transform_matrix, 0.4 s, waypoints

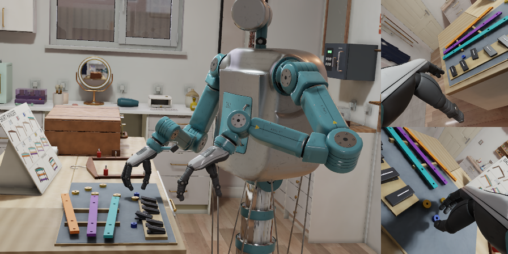R 429 -96 45, 0 0 -100, 100 -9 0, 27, tips 15 26 125, 24 68 125, 7 68 125. L 380 291 125, 0 0 -100, -100 0 0, 96, tips 15 12 123, 21 -106 124, 4 -106 125. Base. Camera 1002 1556 530, -41 -90 -15, -91 41 5
right matrix: 0.094 0.996 0.001 0.429 0.996 -0.094 0.001 -0.096 0.001 0.001 -1.000 0.045; gripper: 0.027; thumb: 0.015 0.026 0.125; index: 0.024 0.068 0.125; middle: 0.007 0.068 0.125
left matrix: 0.000 -1.000 -0.001 0.380 -1.000 0.000 0.000 0.291 0.000 0.001 -1.000 0.125; gripper: 0.096; thumb: 0.015 0.012 0.123; index: 0.021 -0.106 0.124; middle: 0.004 -0.106 0.125
base: 0.000 0.000 0.000

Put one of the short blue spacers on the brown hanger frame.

right matrix: 0.094 0.996 0.002 0.429 0.996 -0.094 0.001 -0.096 0.001 0.002 -1.000 0.023; gripper: 0.028; thumb: 0.015 0.027 0.125; index: 0.023 0.068 0.125
left matrix: 0.000 -1.000 0.000 0.381 -1.000 0.000 0.000 0.291 0.000 0.000 -1.000 0.126
